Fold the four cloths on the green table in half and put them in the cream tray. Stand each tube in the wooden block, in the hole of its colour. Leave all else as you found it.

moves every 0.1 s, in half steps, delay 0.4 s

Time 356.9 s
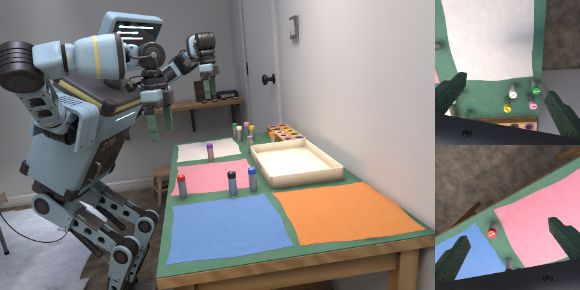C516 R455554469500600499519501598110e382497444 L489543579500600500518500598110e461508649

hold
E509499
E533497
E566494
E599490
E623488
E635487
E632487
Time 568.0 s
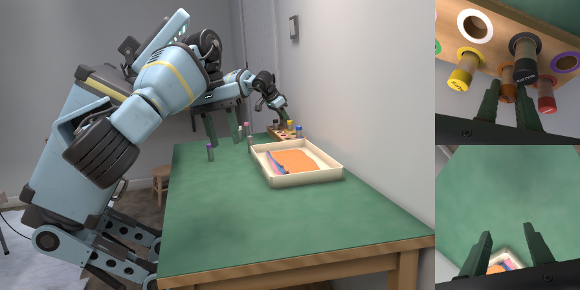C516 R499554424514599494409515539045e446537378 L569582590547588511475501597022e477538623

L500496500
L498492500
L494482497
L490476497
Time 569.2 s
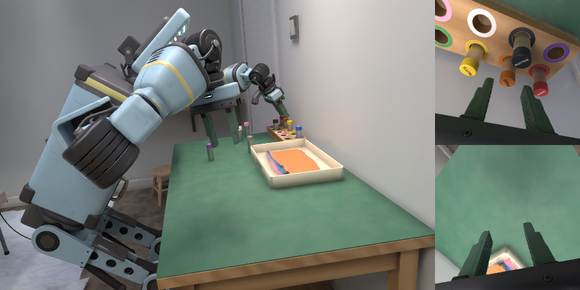C516 R499554424514599494409515539045e446537378 L566574589547588512475500597040e476535625

hold
L490498503
L473492505500502500500
L451486511500504500500
L428484515500504500500
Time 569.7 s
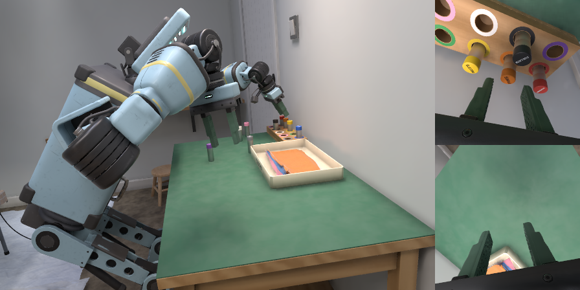C516 R499554424514599494409515539045e446537378 L566573589547588512476500597040e476534625

L414486518500506500500
L410492519500506502500
L410498519500506502500
L410500517500506502500
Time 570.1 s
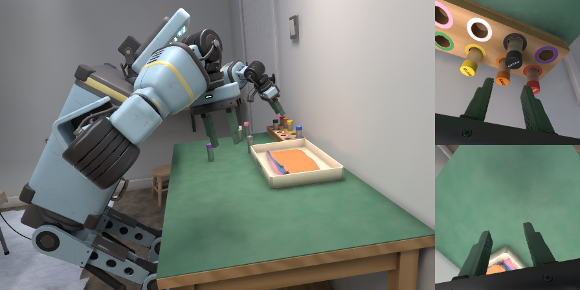C516 R499554424514599494409515539045e446537378 L560571590547588511477500597040e472533630

L408500519500508502500e435500552
L410502519500508502500
L410506519500506502500
L410512517500506500500
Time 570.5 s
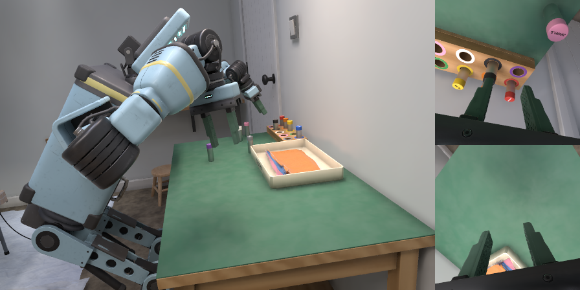C516 R499554424514599494409515539045e446537378 L541569594547588509481500598040e461533643

L420516516500506500500
L439516512500504502500
L463512508
L484506502500502502500
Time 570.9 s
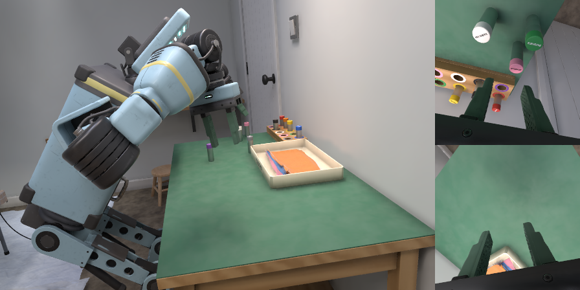C516 R499554424514599494409515539045e446537378 L522570598548588507486500599040e447534653

hold
hold
hold
L502506500
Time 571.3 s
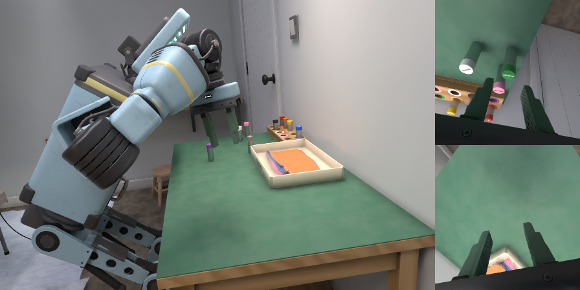C516 R499554424514599494409515539045e446537378 L509573601548588505489500599040e436537659

L506512501
L510520501
L512526501
L512530501
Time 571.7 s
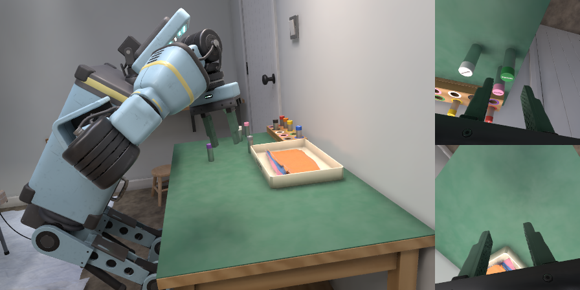C516 R499554424514599494409515539045e446537378 L508573601548588505490500599040e435537659

L512530501e504502500
L512528501
L514526501
L512522501
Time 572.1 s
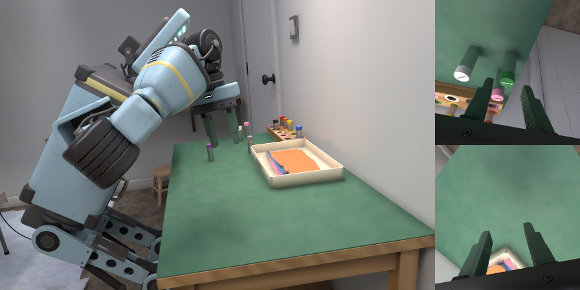C516 R499554424514599494409515539045e446537378 L510578601547588505490500599040e436539659

L508516501
L504508500
hold
hold
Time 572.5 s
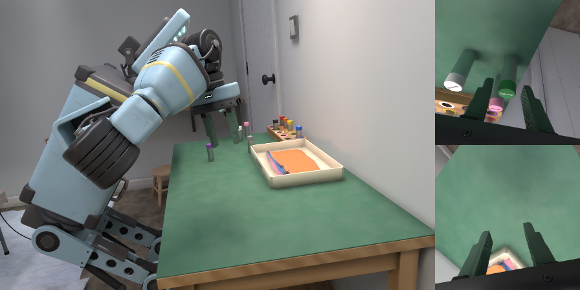C516 R499554424514599494409515539045e446537378 L513583601547588505490500599040e437540658

hold
L500500500500500500496
hold
L500500500500500500496
L500500500500500500496
hold
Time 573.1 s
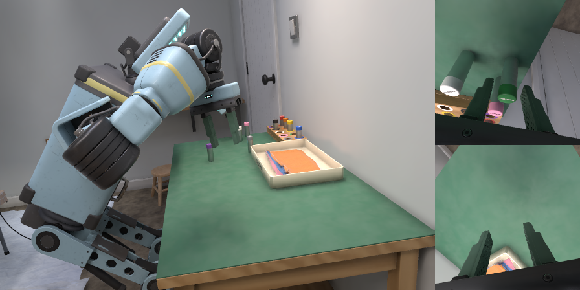C516 R499554424514599494409515539045e446537378 L514585601548588505490500599040e438541658

L500500500500500500496
hold
L500500500500500500496
hold
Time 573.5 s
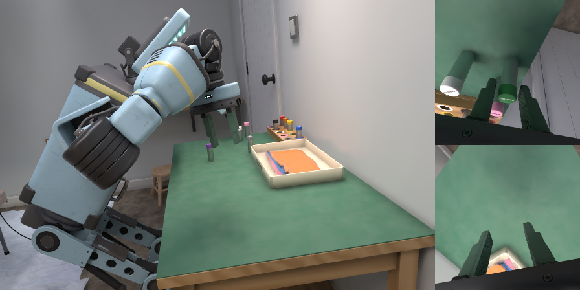C516 R499554424514599494409515539045e446537378 L514585601548588505490500599032e438541658

L500500500500500500496
hold
L500500500500500500496
hold
